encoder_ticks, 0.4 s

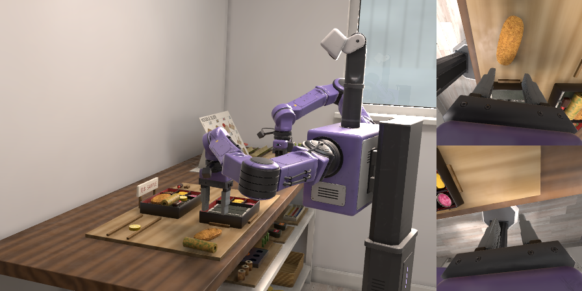R joints 138 41 60 131 96 86 37, 342 -109 134, 0 0 -100, 24 -97 0, 42. L joints 111 93 75 136 -47 -117 -3, 346 327 87, 0 -1 -100, 100 7 0, 58. Torso joints 669. Base. Camera -483 1596 542, 54 -83 -17, -83 -55 4
3621,2511,2729,3540,3137,3025,2471,42,3316,3107,2903,3601,1517,721,2012,58,669,0,0,2048

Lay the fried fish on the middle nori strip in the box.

3621,2511,2729,3539,3136,3026,2471,42,3317,3235,2873,3591,1465,700,1811,58,669,0,0,2048
